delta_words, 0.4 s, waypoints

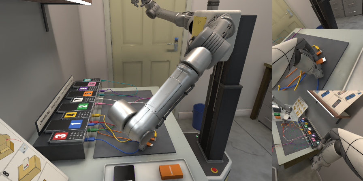R 23 -32 1285, 13 98 -12, -71 1 -70, 12, tips 16 31 122, 18 71 124, 7 47 80, -11 44 71. L 40 478 538, 9 100 3, -42 6 -90, 2, tips 17 -36 122, 19 -62 123, 7 -47 76, -11 -44 68. Base. Camera 487, 0 41 91, 100 0 0

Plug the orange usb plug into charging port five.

R right 0 close 1t500499500i500500500m500500500r500500500 L down 1 tipaway 0 close 2t503475489i505522487m500500495r500499495 B500500500
